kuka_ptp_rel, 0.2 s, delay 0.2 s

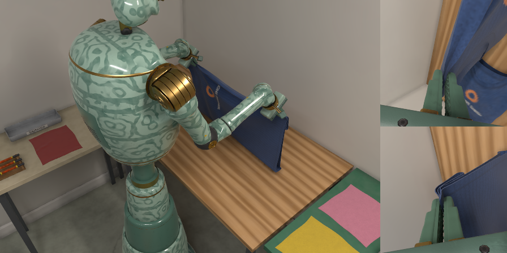R joints 22 -5 3 91 148 85 63, 577 -244 353, 65 -7 -75, -76 -2 -65, 4. L joints 25 31 -24 91 31 -84 145, 562 361 351, 63 27 -73, -76 -2 -66, 6. Torso joints 624. Base. Camera -428 -929 1245, 46 62 -64, 80 -60 -2

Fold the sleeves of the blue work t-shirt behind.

R: PTP_REL {A1 -3.27, A2 -0.16, A3 0.39, A4 1.34, A5 0.36, A6 0.13, A7 -0.49}
R: GRIP(0.9)
L: PTP_REL {A1 -3.33, A2 0.51, A3 0.15, A4 1.18, A5 0.12, A6 0.14, A7 0.57}
L: GRIP(0.8)
